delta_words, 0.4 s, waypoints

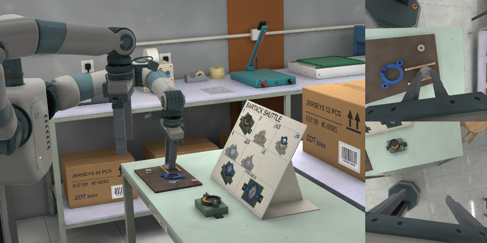R -168 404 1482, 0 100 0, -3 0 -100, 128. L -79 661 2108, -10 96 28, -32 -29 90, 31. Base. Camera 694, -1 23 97, 100 5 0

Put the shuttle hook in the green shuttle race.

R near 1 tipaway 0 L down 1 near 2 tipaway 7 tipleft 3 close 31 B500500500
